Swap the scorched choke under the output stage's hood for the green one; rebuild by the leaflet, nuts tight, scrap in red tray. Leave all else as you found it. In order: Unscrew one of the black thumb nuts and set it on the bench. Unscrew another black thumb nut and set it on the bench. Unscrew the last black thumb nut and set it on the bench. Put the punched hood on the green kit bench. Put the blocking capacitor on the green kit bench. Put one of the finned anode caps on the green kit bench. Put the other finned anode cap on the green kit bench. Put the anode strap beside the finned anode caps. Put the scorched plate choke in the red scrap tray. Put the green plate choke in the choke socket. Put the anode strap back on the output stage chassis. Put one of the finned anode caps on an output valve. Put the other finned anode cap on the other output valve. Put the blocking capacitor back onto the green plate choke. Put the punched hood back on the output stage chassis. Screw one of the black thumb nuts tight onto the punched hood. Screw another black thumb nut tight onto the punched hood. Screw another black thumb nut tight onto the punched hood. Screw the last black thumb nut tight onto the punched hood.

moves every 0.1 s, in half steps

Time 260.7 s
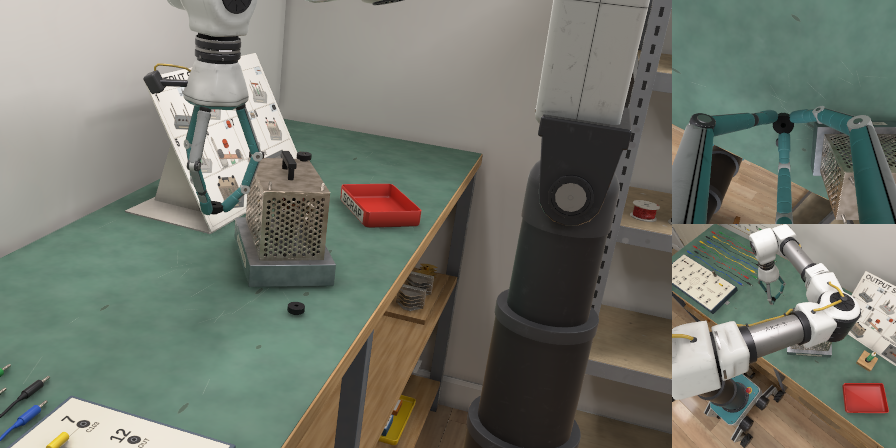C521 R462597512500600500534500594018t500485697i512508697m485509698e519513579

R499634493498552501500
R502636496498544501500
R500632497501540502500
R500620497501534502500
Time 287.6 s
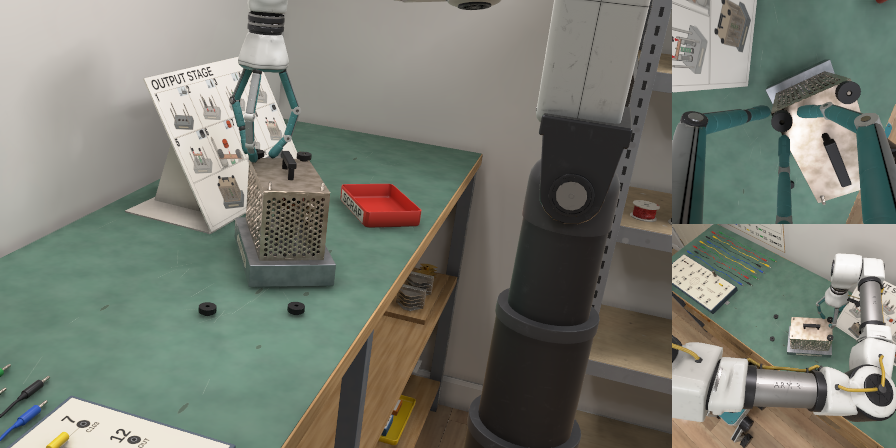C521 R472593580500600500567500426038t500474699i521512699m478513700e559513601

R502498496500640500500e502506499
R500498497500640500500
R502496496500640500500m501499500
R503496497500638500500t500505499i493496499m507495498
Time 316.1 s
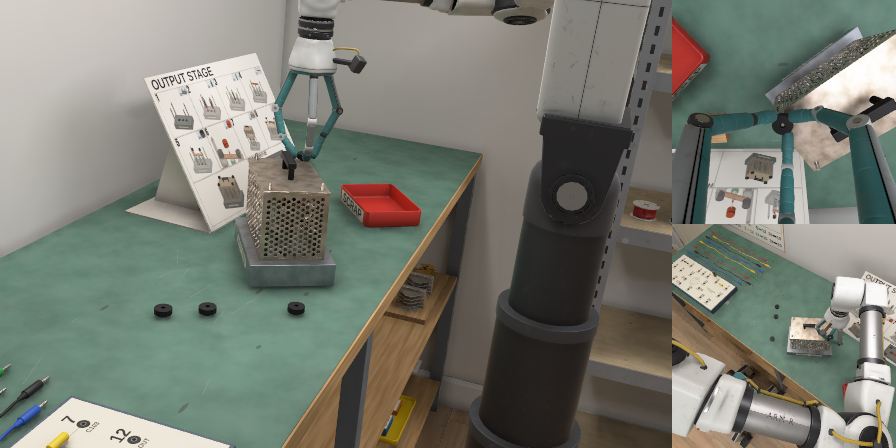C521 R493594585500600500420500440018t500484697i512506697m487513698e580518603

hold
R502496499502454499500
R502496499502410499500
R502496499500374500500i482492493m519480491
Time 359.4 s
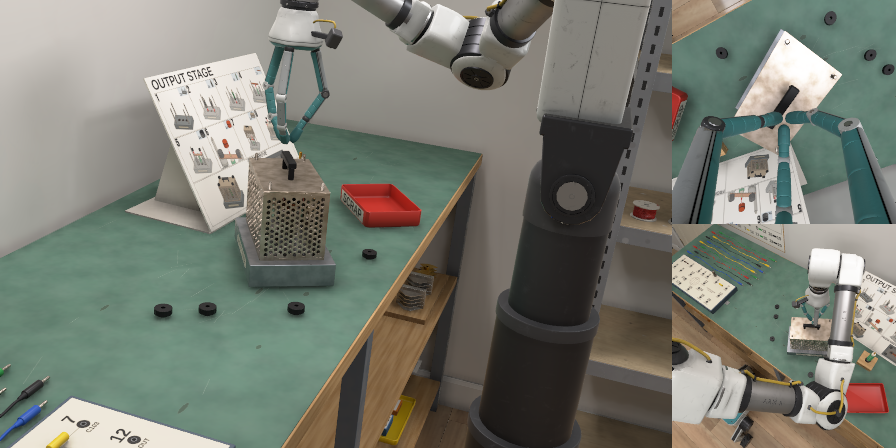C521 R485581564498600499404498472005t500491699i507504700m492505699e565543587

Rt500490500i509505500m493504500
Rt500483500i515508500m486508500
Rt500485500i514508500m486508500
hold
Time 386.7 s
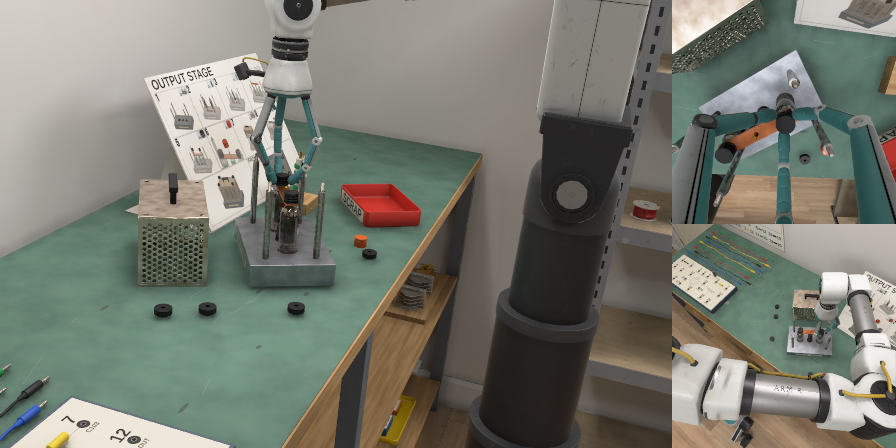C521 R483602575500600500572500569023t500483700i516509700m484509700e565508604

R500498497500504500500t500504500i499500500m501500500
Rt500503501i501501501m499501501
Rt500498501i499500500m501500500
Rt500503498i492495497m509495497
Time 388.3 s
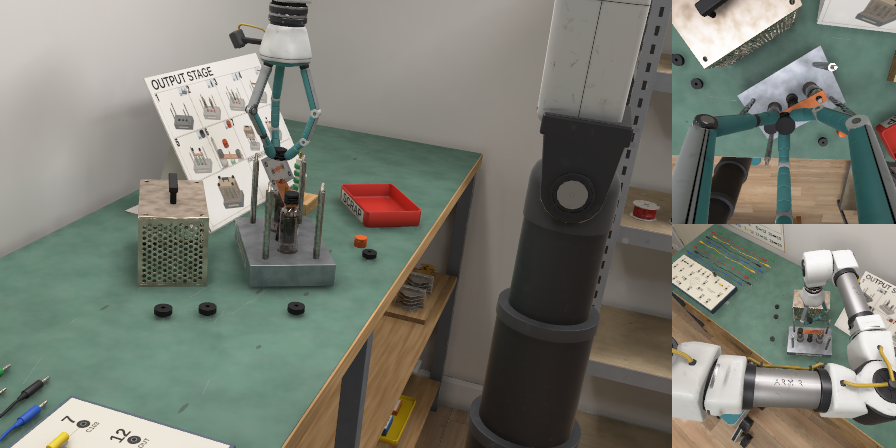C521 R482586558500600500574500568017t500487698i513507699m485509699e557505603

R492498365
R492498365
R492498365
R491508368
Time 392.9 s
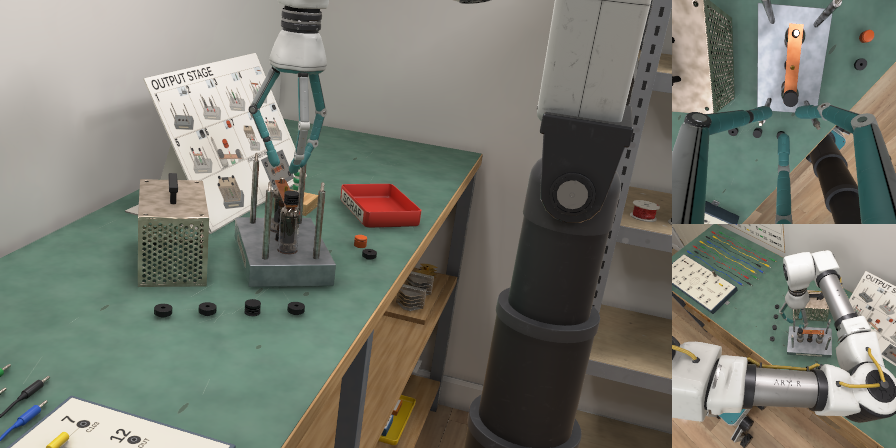C521 R488587550500600499597500475033t500477700i520511700m480511699e558511602

R509516527502516499500
R503510507
hold
hold
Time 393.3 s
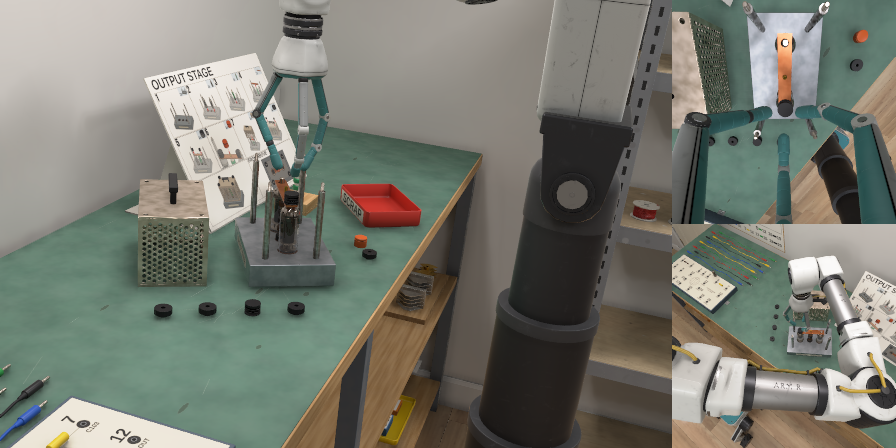C521 R489589552500600500595500470033t500477700i520511700m480511699e561511602

hold
R500514500501504502500
R501530502501506502500
R501544502
R500548500
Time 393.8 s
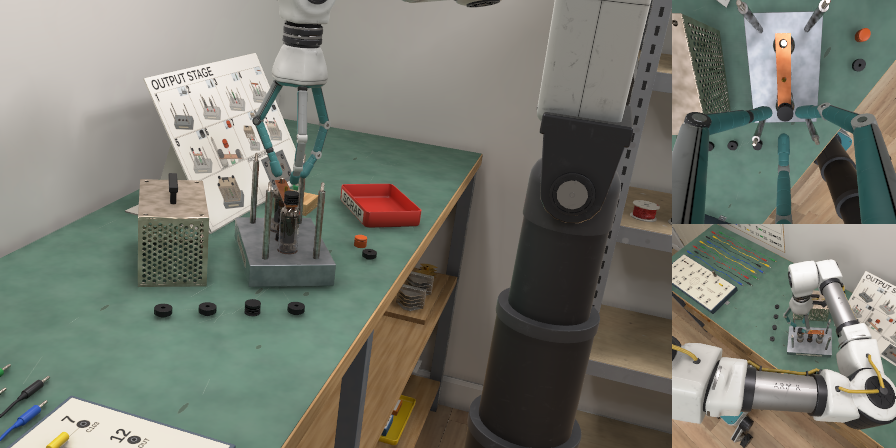C521 R488594553500600500595500468033t500477700i520511700m480511699e561512602

R500546497
R502542496t500503500i497498500m502499500
R502528496t500509500i492496500m507496500
R503514497500498500500t500504500i498499499m502499500
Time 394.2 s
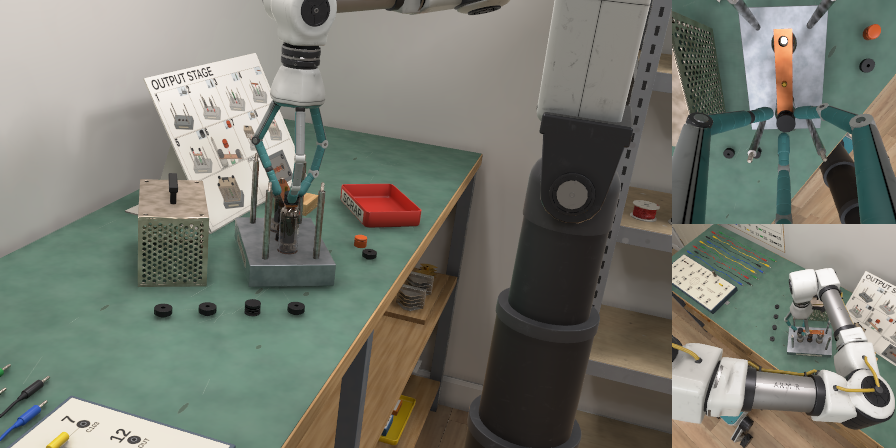C521 R488601553500600500595500468027t500480700i517509700m482510699e561515601

R500502497500496500500t500505498i493496497m507496498
Rt500508497i488493495m512493496e500492503
Rt500513496i482490494m518490494
hold
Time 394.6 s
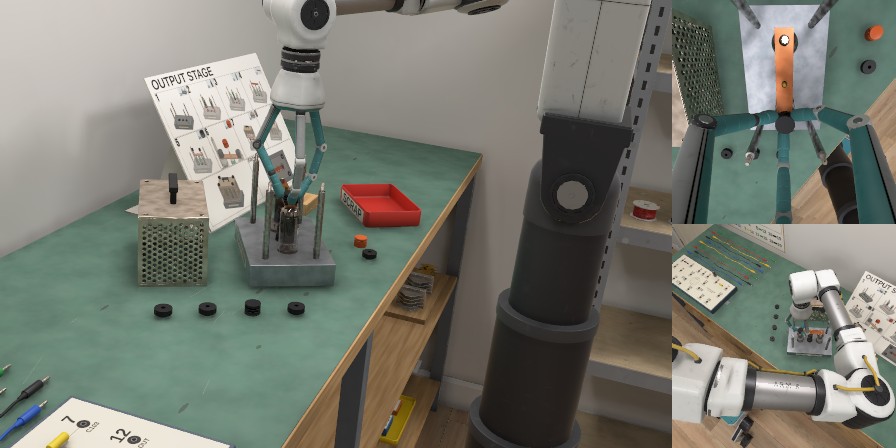C521 R488602553500600500595500469018t500486698i514508698m486508699e561515601

Rt500509497i483491494m516492494
hold
hold
R502474499
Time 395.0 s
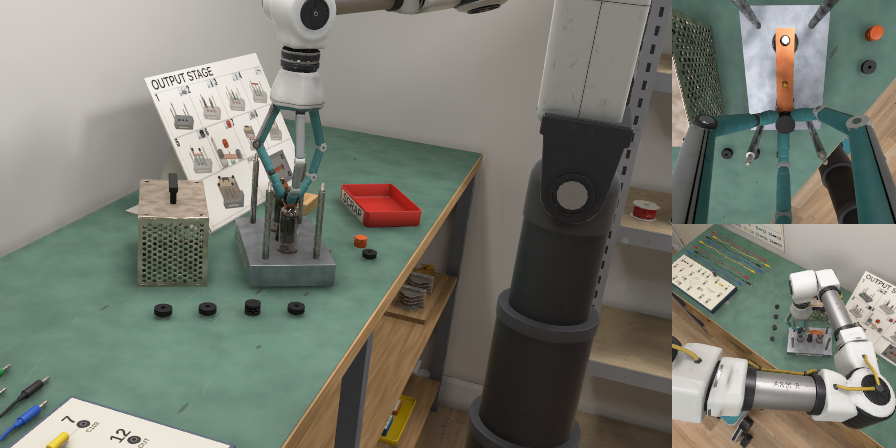C521 R488602553500600500595500469017t500486698i514508699m486507699e561515601

R502450496
R500420484
R499408467
R496428431
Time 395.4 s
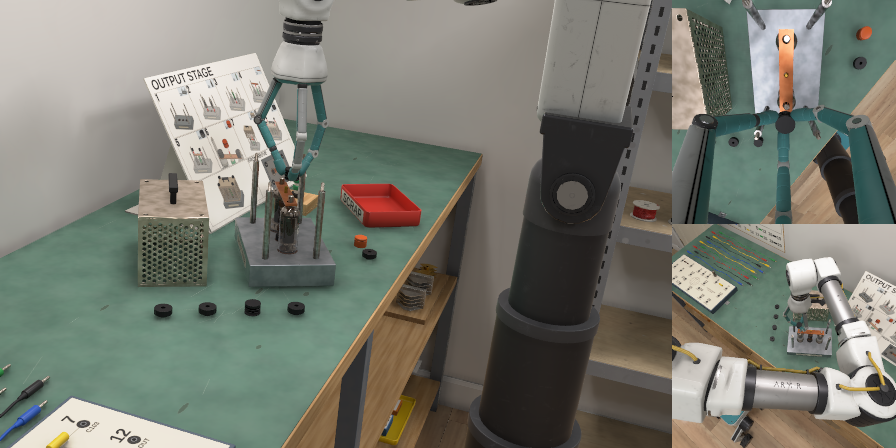C521 R488589550499600500595501469017t500486698i514508699m486507699e560511602

R492458398
R491484374i482490493m516494494
R490494367500498500500
R492498365
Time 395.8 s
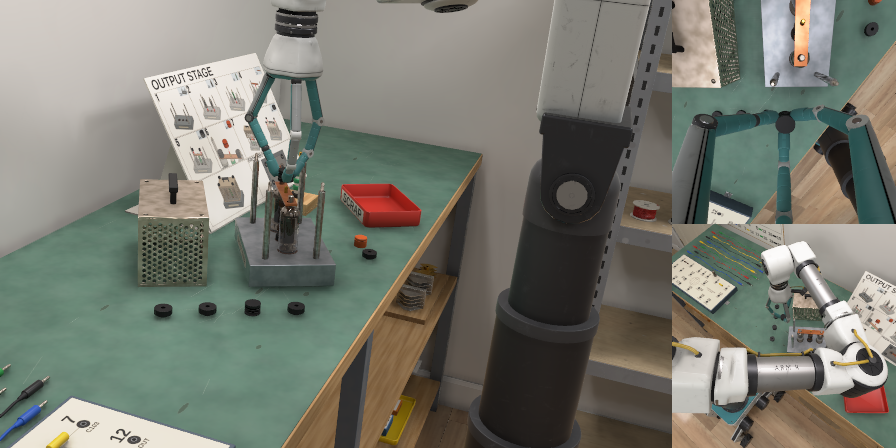C521 R486586530500600500595500470017t500486698i514507699m486508699e547515597

R493498364e410526442
R492498363e409528435
R492500365
R493516370
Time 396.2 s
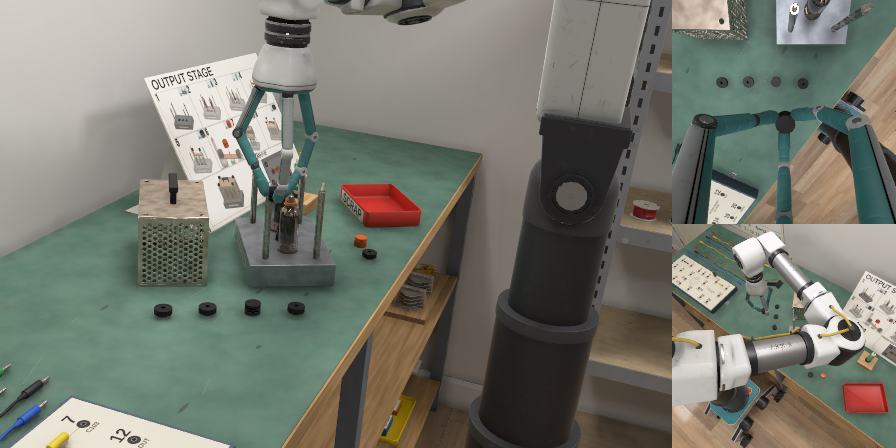C521 R484587508500600500595500470017t500486698i514507699m486508699e531520585

R493536380
R496570408
R497598438i482492493
R499618470
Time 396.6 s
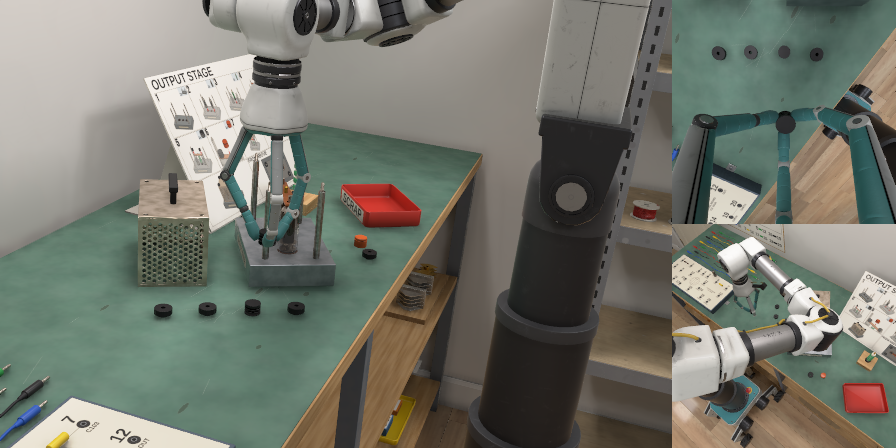C521 R483599493500600501595500470017t500486698i514509699m487507698e522528573

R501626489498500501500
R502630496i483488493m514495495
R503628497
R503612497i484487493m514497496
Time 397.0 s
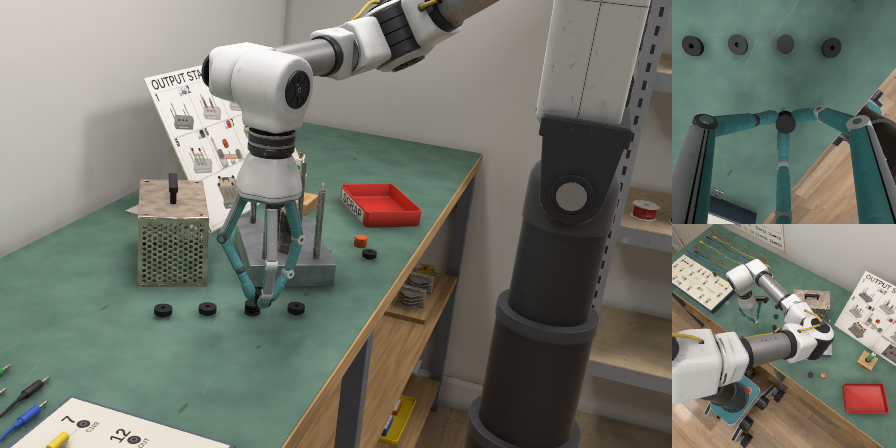C521 R483621492500600500595500470017t500486698i514508699m487507698e526537569

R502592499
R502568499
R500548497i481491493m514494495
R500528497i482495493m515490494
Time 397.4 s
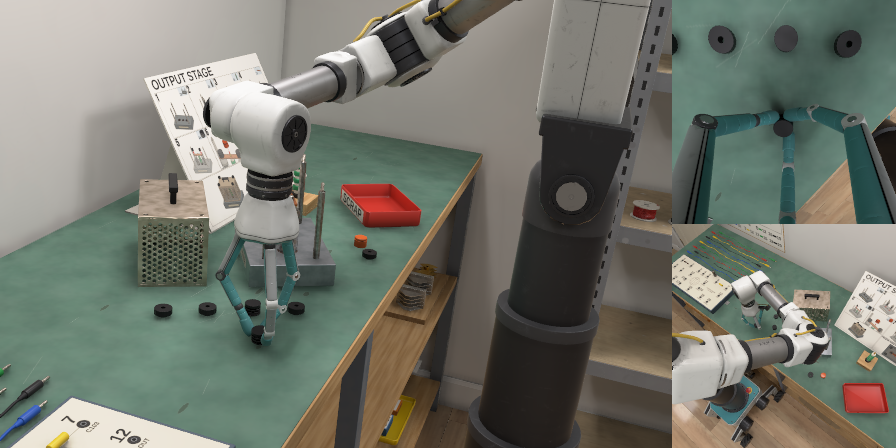C521 R483633493500600500595500470004t500490697i504499695m493510697e528542567

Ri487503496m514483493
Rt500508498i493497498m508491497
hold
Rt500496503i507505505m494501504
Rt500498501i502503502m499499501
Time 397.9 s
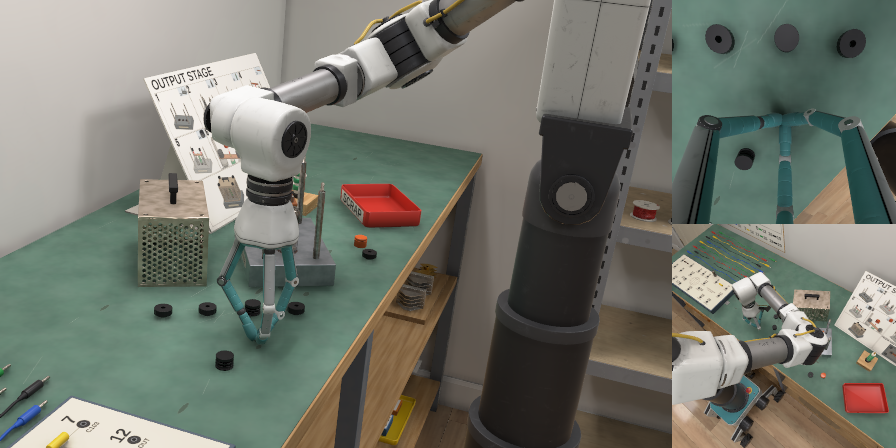C521 R483634493500600500595500470000t500492697i504501696m495504697e529543567

Rt500495503i506505504m495502503
R500492497t500494501i507505502m493504501
R500474497t500488501i512507502m488507501
R496458488t500488500i511507500m488507500
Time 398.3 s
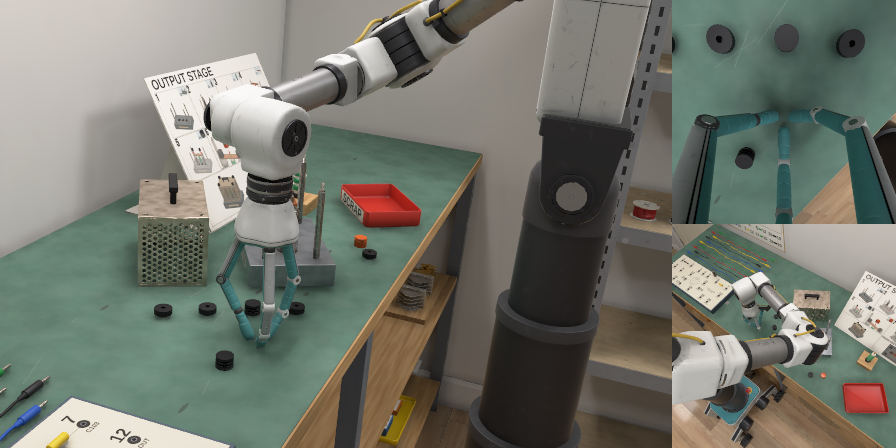C521 R483633492500600500595500470018t500484699i513508700m487508699e528542567

R482454468t500492500
R467460447
R456468430
R455472428
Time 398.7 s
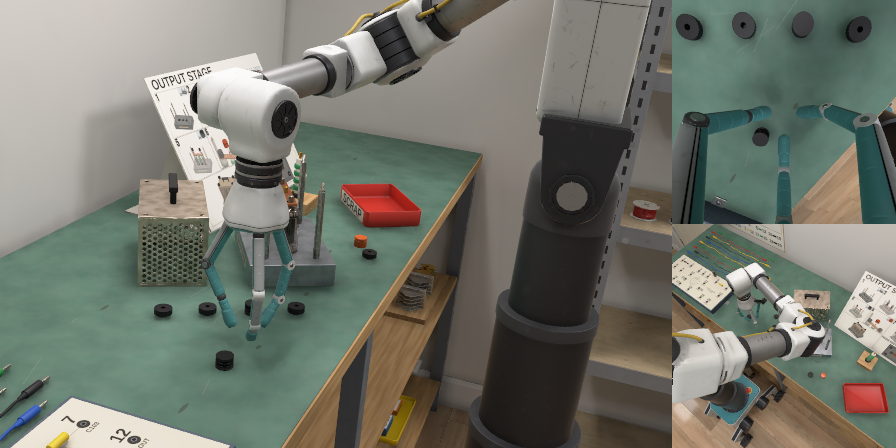C521 R478626486500600500595500470036t500476699i521512699m479512699e523541562

R461478436
R473482450
R485490469
hold
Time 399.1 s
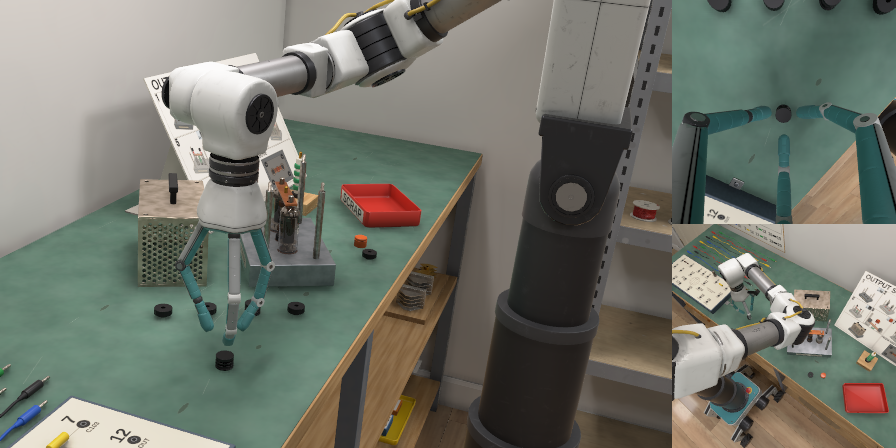C521 R473623477500600500595500470036t500476699i521512699m479512699e516541554

hold
hold
R502512499500504500500
R502526499500508500500
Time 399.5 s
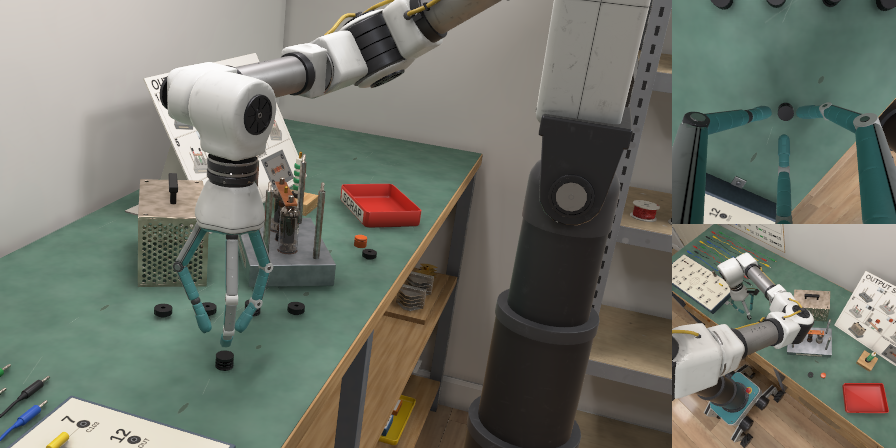C521 R472624476500600500595500469036t500476699i521512699m479512699e516541553

R502540499500508500500
R502544499
R500542497
R500536497t500502500i498499500m502499500
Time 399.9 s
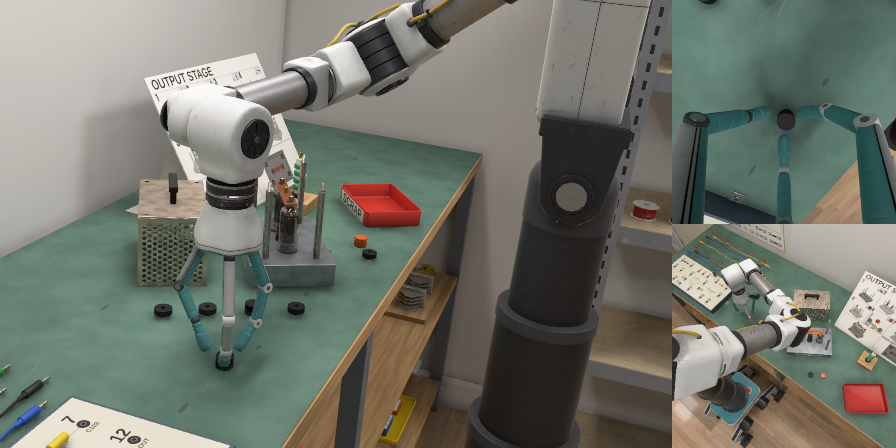C521 R472631477500600500594500466036t500476699i521512699m479512699e518544552

R502524496t500508500i494496500m507496500
R503512497500498500500t500512500i490494500m510494500
R503502497500496500500t500503500i499499500m501499500
R502498499t500504498i494497498m506497498
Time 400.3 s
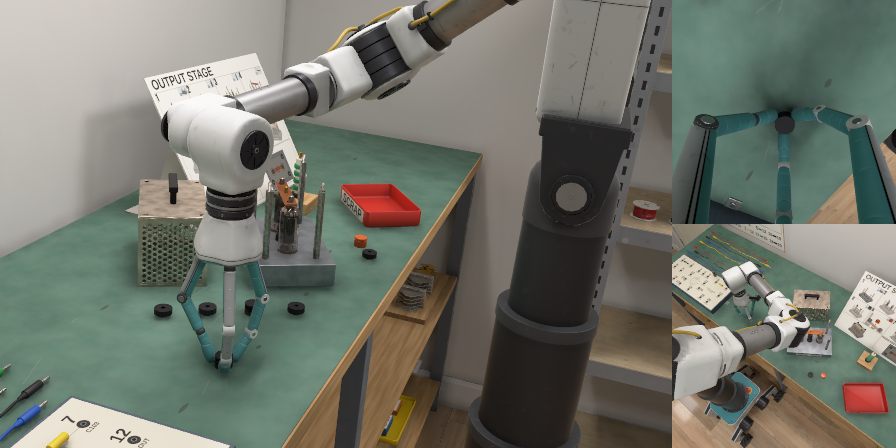C521 R472634476500600500595500468022t500484700i515509699m484509700e518545551

R500498497500496500500t500508496i489494495m512493495
R500498497501496502500t500514495i482490493m519489493
Ri483491494
Rt500511497
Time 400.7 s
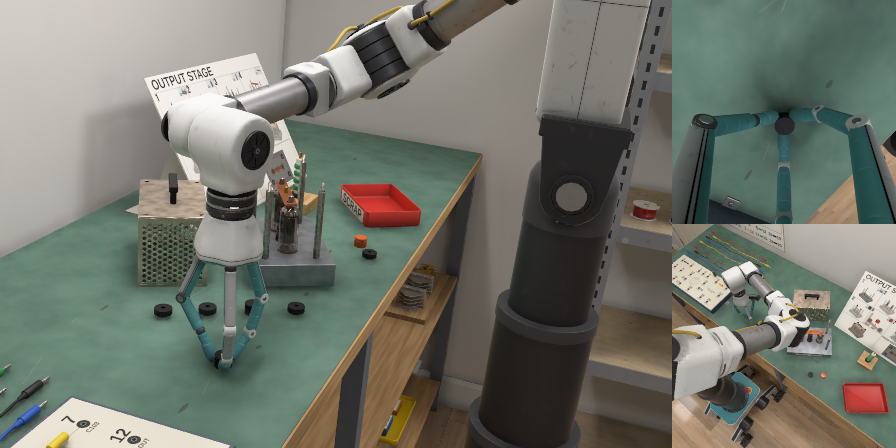C521 R472634476500600500595500469017t500486698i513506698m486508699e518545551

Ri484493495
hold
hold
R505478506
